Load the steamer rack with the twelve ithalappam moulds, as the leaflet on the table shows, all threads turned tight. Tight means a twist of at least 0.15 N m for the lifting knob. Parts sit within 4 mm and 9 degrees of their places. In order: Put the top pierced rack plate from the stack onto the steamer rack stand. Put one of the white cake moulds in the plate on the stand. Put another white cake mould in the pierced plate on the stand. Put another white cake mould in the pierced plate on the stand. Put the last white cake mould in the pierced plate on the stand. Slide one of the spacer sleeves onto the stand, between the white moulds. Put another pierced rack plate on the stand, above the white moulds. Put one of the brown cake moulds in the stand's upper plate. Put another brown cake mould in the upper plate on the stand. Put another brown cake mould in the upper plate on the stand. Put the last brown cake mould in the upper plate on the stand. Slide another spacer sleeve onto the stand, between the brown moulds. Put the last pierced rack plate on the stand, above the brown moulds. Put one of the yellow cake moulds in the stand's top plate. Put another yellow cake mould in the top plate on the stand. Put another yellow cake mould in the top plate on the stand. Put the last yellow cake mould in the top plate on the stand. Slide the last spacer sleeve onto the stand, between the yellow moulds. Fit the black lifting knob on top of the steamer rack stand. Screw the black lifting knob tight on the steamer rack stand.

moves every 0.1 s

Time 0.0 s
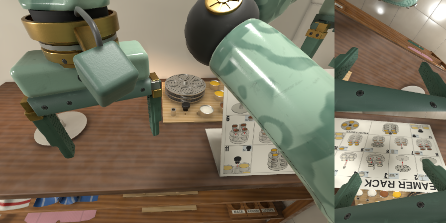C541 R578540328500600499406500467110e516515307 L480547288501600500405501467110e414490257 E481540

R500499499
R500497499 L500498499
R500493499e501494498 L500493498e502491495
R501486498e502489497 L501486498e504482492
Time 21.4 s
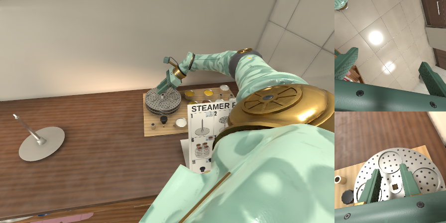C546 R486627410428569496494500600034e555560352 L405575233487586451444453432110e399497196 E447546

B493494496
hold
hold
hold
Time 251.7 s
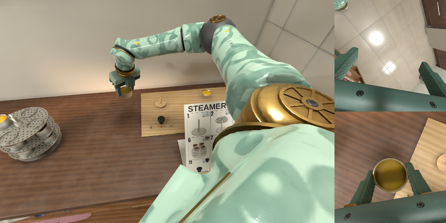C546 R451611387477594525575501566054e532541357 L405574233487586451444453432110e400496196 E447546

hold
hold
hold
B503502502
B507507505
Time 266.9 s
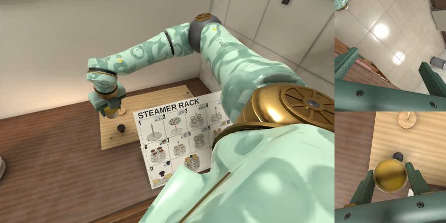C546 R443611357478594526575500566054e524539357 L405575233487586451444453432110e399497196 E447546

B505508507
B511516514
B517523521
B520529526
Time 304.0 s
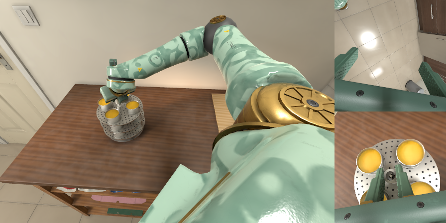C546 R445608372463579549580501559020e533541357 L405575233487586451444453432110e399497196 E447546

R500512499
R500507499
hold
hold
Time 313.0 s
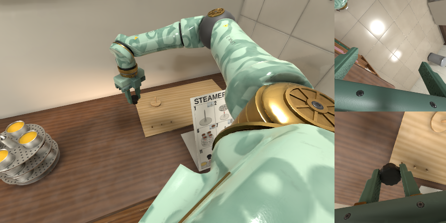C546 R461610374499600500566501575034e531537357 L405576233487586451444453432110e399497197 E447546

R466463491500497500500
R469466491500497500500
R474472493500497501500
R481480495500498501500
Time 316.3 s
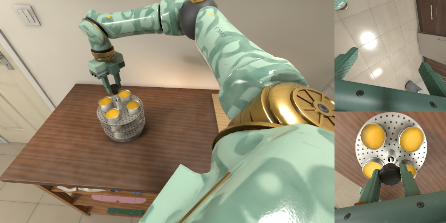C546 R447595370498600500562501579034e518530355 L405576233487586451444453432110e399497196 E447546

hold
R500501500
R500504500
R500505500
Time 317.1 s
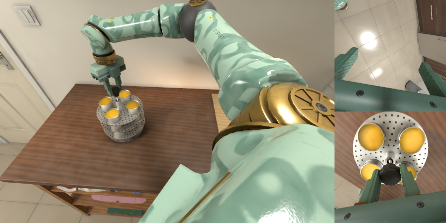C546 R447599371498600500562501579034e518531355 L405576233487586451444453432110e399497196 E447546

R500504500
R500504500
R501505500
R501505500
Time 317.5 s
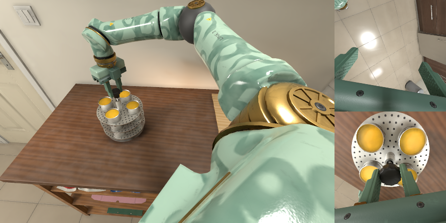C546 R447601371498600500562501579034e518533355 L405576233487586451444453432110e399497196 E447546

R500505500
R500505500
R500505500
R501504500
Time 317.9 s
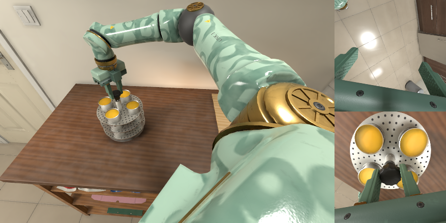C546 R447603371498600500562501579034e517534355 L405576233487586451444453432110e399497196 E447546

R501505500
R501505499
R501505499500500499500
R501499500500500500500
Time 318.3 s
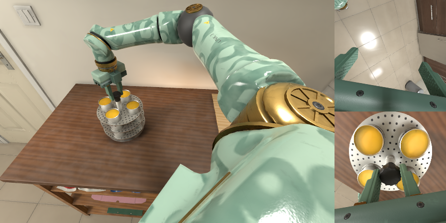C546 R446605371498600500562501579034e517535355 L405576233487586451444453432110e399497197 E447546

R501499499
hold
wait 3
R501499499500501500500
R501500499500518499500
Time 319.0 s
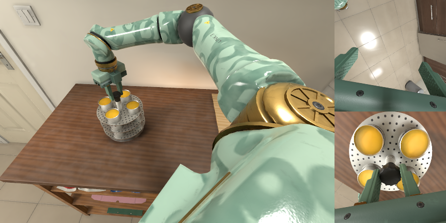C546 R446605371498600500562501578034e517535355 L405576233487586451444453432110e399497196 E447546

R501501499499540499500
R501502499499552500500
R501502499500555500500
R501502499499555500500
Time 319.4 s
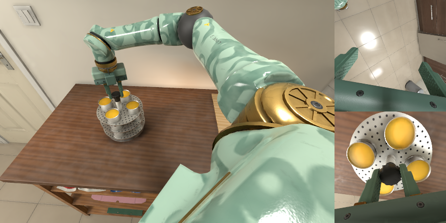C546 R446605371498600500594501533034e517536355 L405576233487586451444453432110e399497197 E447546

R501501499499556500500
R501501499499556500500
R500501499499556500500
R500501499500556500500
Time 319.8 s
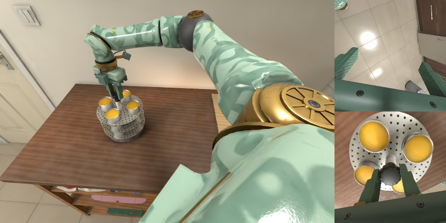C546 R447605371499600500589501455034e517538356 L405576233487586451444453432110e399497196 E447546

R500501499500555500500
R500501499499555500500
R499501499499556500500
R499501499500556500500
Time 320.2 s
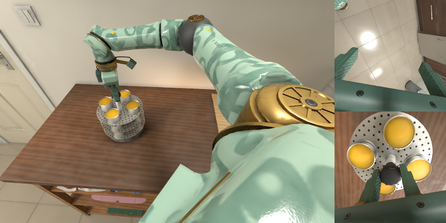C546 R447605371499600500519500402034e518540356 L405576233487586451444453432110e399497197 E447546

R499501499500554501500
R499501500499537501500
R499501500499516500500
hold
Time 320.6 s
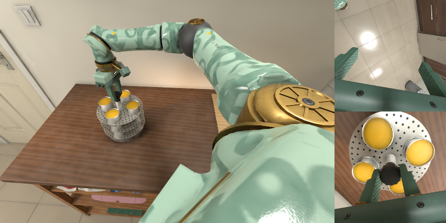C546 R447605371499600500467500406034e518542356 L405576233487586451444453432110e399497197 E447546

hold
R500500500500500500500
hold
hold
hold
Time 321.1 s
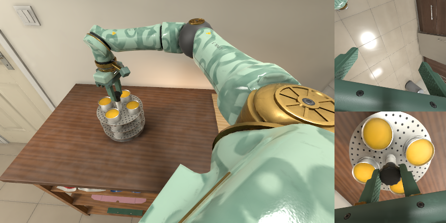C546 R447605371499600500466500406034e518542356 L405576233487586451444453432110e399497197 E447546

R500500500500500500511
hold
hold
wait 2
R500500499
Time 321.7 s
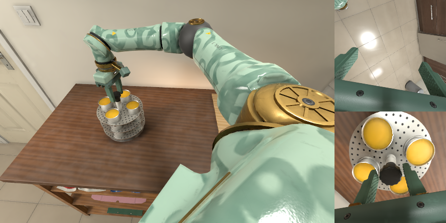C546 R447605371499600500466500406045e518542356 L405576233487586451444453432110e399497196 E447546

R500501499500494501500
R500500500500475501500
R501499500500455500500
R500499500500445500500
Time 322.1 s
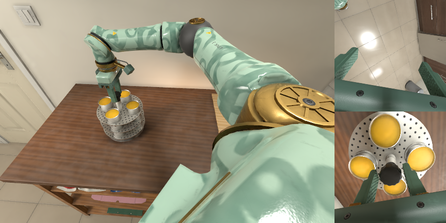C546 R447605371498600500489500401045e518542356 L405576233487586451444453432110e399497196 E447546

R500500499500443500500
R500499500500443500500
R501500500500443500500
R501500500501443500500
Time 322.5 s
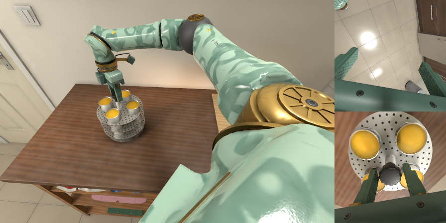C546 R447605371499600500573501432045e518540356 L405576233487586451444453432110e399497196 E447546

R500499499501443500500
R500499500500443500500
R500499500500443500500
R501499500500443500500
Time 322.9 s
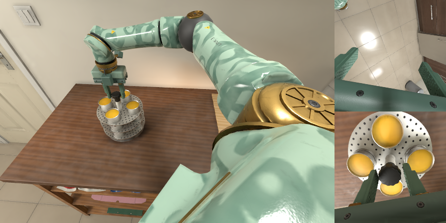C546 R447605371499600500600501498045e517538356 L405576233487586451444453432110e399497197 E447546

R501499499500443500500
R500500499500443500500
R500500500500443500500
R500499500500443500500
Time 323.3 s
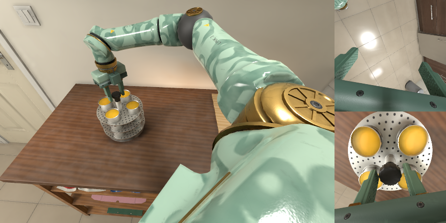C546 R447605371499600500561501579045e517536355 L405576233487586451444453432110e399497196 E447546

R500499500500443501500
R501500500500443501500
R501500500500444500500
R500499500500444500500
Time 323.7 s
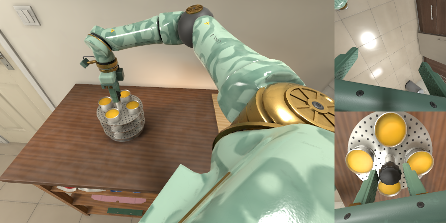C546 R447605371499600500493500600045e517535355 L405576233487586451444453432110e399497196 E447546

R500499500501443500500
R500499499500443500500
R501499499500443500500
R501500500500443500500e497493499
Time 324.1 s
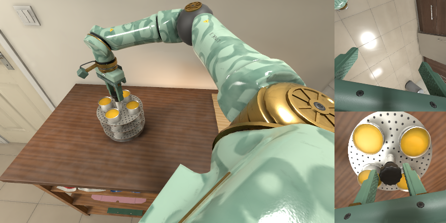C546 R447605371499600500416499554045e517533355 L405576233487586451444453432110e399497196 E447546

R500500500500443500500
R500499500500443500500
R500499500500443500500
R501499500500443500500
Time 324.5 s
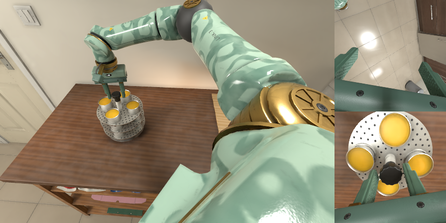C546 R447605371499600500403499475045e516531355 L405576233487586451444453432110e399497196 E447546

R501500499500448500500
R500500499500468500500
hold
hold
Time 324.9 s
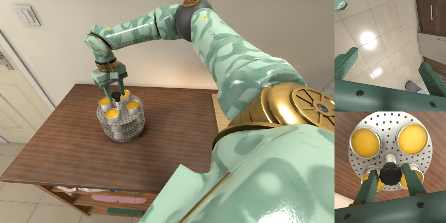C546 R447605371499600500427499432045e516531354 L405576233487586451444453432110e399497196 E447546

R501499500500501500489
hold
hold
R501499500501500500497
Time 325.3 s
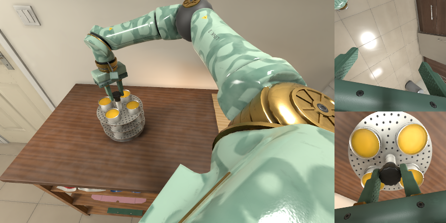C546 R447605371499600499426499432035e516531354 L405576233487586451444453432110e399497196 E447546

hold
R501499500500500500500
R501499500500505500500
R501499500500525500500
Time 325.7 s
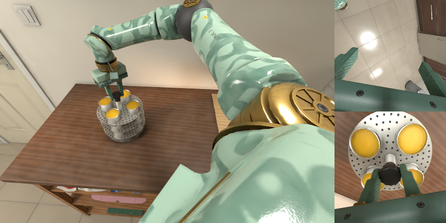C546 R447605371499600500425499434035e516531355 L405576233487586451444453432110e399497196 E447546

R501500500500546500500
R501500500500556500500
R501499500500557500500
R501500500500557500500
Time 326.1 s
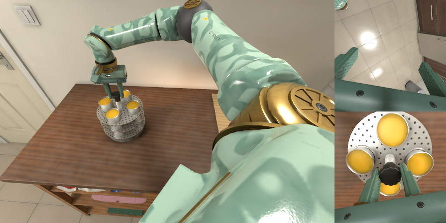C546 R447605371499600500400499501035e516532355 L405576233487586451444453432110e399497197 E447546

R501500500500557500500
R501500500500557500500
R501500500500553500500
R501500500500540500500
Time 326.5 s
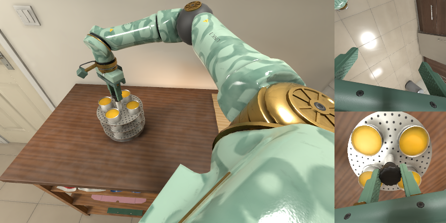C546 R447605371499600500432499573035e516533355 L405576233487586451444453432110e399497197 E447546

R501500500500527500500
R501500500500520500500
R501499500500519500500
R501499500500519500500
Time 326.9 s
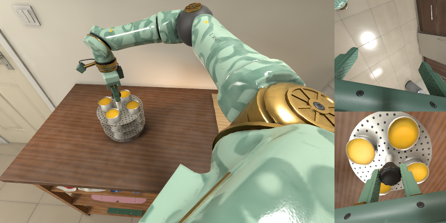C546 R447605371499600500461499592035e517534355 L405576233487586451444453432110e399497197 E447546

R501499500500522500500
R501500500500535500500
R501500500500549500500
R501500500500555500500e501501500
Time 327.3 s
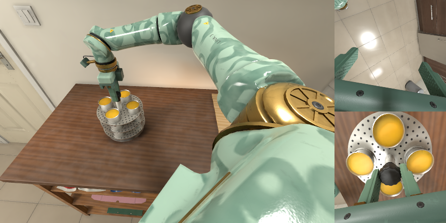C546 R447605371499600500500500600035e517535355 L405576233487586451444453432110e399497197 E447546

R501500500500557500500
R501500499500557500500
R501500499500557501500
R501500499500557500500
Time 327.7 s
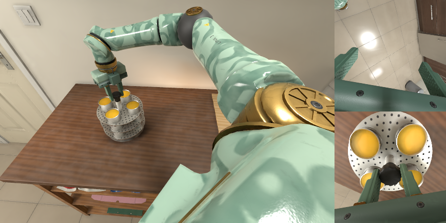C546 R447605371499600500580501560035e517536355 L405576233487586451444453432110e399497196 E447546

R501500499499557500500
R501500499499557500500
R501500499500557500500
R501500499500557500500
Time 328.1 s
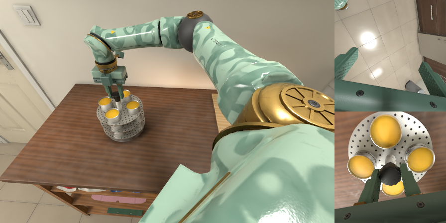C546 R447605371499600500598501482035e517538356 L405576233487586451444453432110e399497196 E447546

R501500499500553500500
R501500499500540500500
R501500499500527500500e500499500
R501500499500520500500
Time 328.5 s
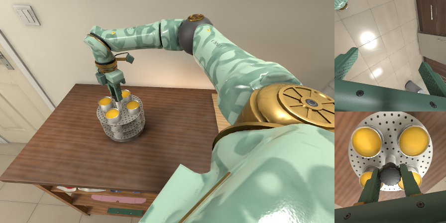C546 R447605371499600500573501432035e518540356 L405576233487586451444453432110e399497196 E447546

R501500499500518500500
R501500499500518500500
R501500499500522500500
R501500499500536501500
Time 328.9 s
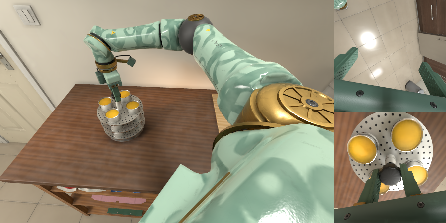C546 R447605371499600500547501412035e518540356 L405576233487586451444453432110e399497196 E447546

R501500499500549501500
R501500499499555500500
R501500499499551500500
R501500499500532500500
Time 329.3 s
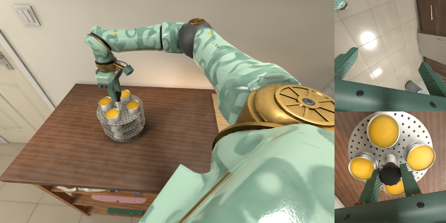C546 R447605371499600500476500403035e518542356 L405576233487586451444453432110e399497196 E447546

R501500499500512500500
hold
hold
R501500499500499500509
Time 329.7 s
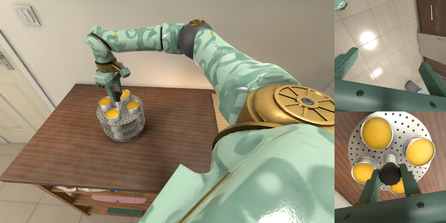C546 R447605371499600500466500406035e518543356 L405576233487586451444453432110e399497196 E447546

hold
hold
R500499500
hold
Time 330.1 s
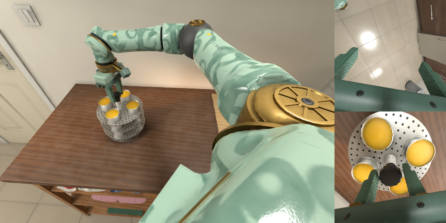C546 R447606371499600500466500406044e518543356 L405576233487586451444453432110e399497196 E447546

hold
R500499500500495500500
R500499500500476500500
R500499500500458500500
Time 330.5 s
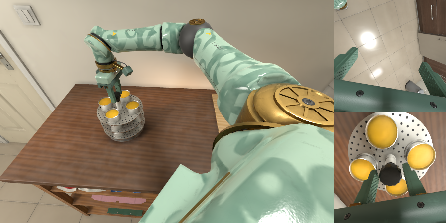C546 R447605371499600500488500401044e518542356 L405576233487586451444453432110e399497196 E447546

R500499500500449500500
R500500499500447500500
R500500500500446500500
R500499500500446500500
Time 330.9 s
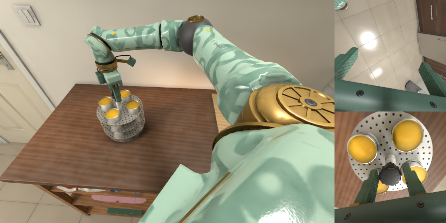C546 R447606371499600499561500421044e518541356 L405576233487586451444453432110e399497196 E447546

R500499500501447500500
R500499499501447500500
R500499499500447500500
R501500500500447500500
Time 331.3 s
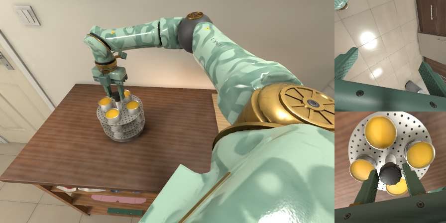C546 R446605371499600500597501477044e517539356 L405576233487586451444453432110e399497196 E447546

R501500500500447500500
R501499500500447500500e500491499
R500499500500447500500
R500499500500447500500
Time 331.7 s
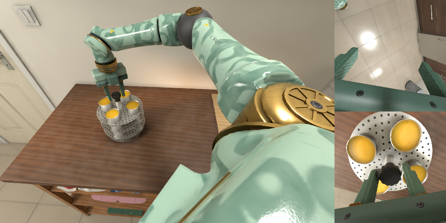C546 R447606371499600500586501551044e517536355 L405576233487586451444453432110e399497196 E447546

R500500499500447500500
R500500500500447500500
R500499500500446500500
R500499500500447501500
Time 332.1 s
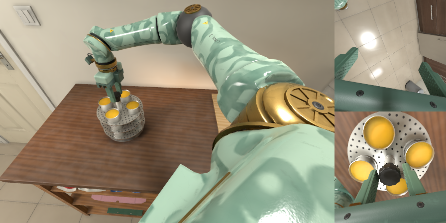C546 R446606371499600500516500599044e516535355 L405576233487586451444453432110e399497196 E447546

R501499499500447501500
R501500499500447500500
R500499500500447500500
R500499500500447500500
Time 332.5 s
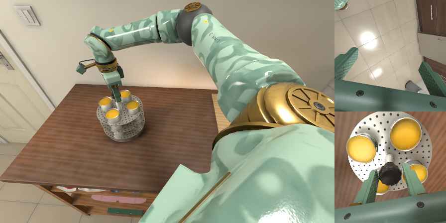C546 R446606371499600500443499582044e516534355 L405576233487586451444453432110e399497197 E447546

R500499500500447500500
R500500499500446500500
R501500500501446500500
R501500500501447500500
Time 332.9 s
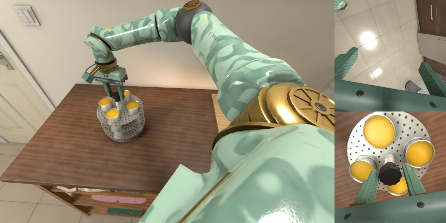C546 R447606371499600500402499518044e516533355 L405576233487586451444453432110e399497197 E447546

R501499500500447500500
R500499499500447500500
R500499500500447500500
R500499500500452500500
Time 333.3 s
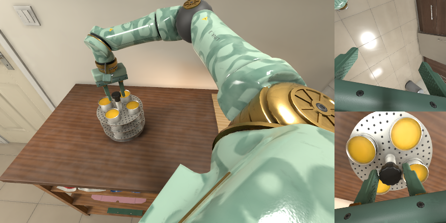C546 R447606371498600500412499452044e516532355 L405576233487586451444453432110e399497196 E447546

R500499500500471500500
R501500499500489500500
hold
R501500500500500500489
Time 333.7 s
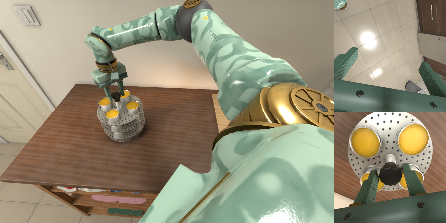C546 R447606371498600500428499431044e516531355 L405576233487586451444453432110e399497196 E447546

hold
hold
hold
R500499500500506500500
R500499500500526500500
